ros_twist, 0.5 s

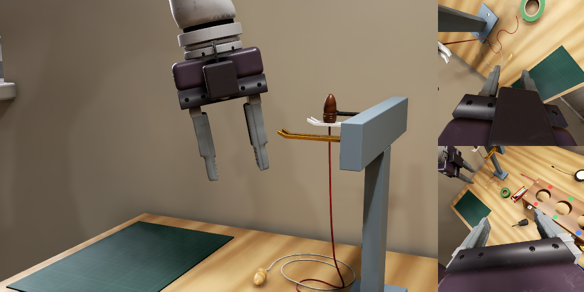R 293 -175 1072, 58 35 -73, 41 -91 -11, 94. L 473 121 949, 19 -2 -98, -98 -9 -19, 46. Base. Camera 474 -495 1085, -3 98 -19, 100 3 -1

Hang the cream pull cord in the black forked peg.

right_twist: {linear: {x: 0.000, y: 0.000, z: 0.000}, angular: {x: 0.00, y: 0.00, z: 0.00}}
right_gripper: {position: 0.094}
left_twist: {linear: {x: 0.012, y: -0.005, z: -0.124}, angular: {x: 0.35, y: 0.10, z: -0.52}}
left_gripper: {position: 0.046}
cmd_vel: {linear: {x: 0.000, y: 0.000}, angular: {z: 0.000}}
